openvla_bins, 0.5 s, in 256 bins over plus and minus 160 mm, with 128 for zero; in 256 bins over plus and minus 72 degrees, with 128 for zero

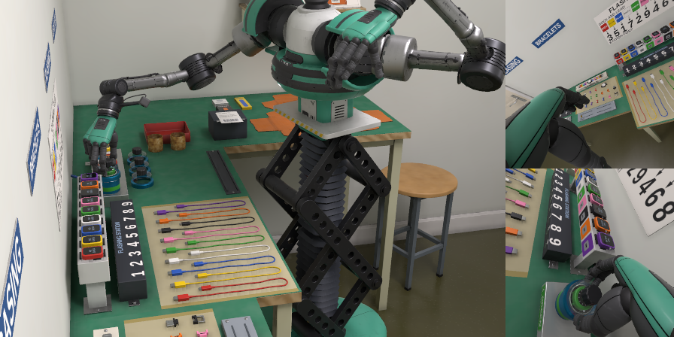R -404 -5 1858, 0 92 40, -27 39 -88, 52, tips 15 14 124, 24 81 125, 6 81 125, -10 40 64, -21 39 58. L 204 -183 1329, 0 92 40, 88 -19 44, 96, tips 15 12 123, 21 -106 124, 4 -106 125, -13 -107 122, -28 -104 102. Base. Camera 1634, 0 -92 -39

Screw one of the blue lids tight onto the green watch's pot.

128 129 127 128 220 168 97 128 132 126 127 123 128 128 125 128 128 128 126 128 129 126 128 128 128 128 128 128 255 128 128 128 128 128 128 128 128 128 128 128 128 128 128 128 128 128 128
